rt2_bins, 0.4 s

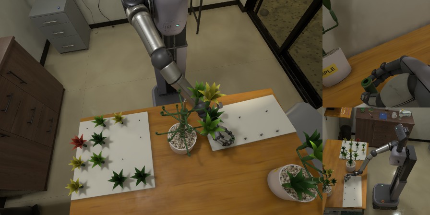R 642 179 59, 46 83 -31, 87 -49 0, 18, tips 12 23 104, 20 53 106, 5 54 106, -8 34 55. Base. Camera 826 -106 807, -48 -1 -88, 13 99 -9

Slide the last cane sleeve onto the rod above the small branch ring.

0 128 128 128 128 128 128 255 128 128 128 128 123 128 128 127 127 128 128 128 128 128 128
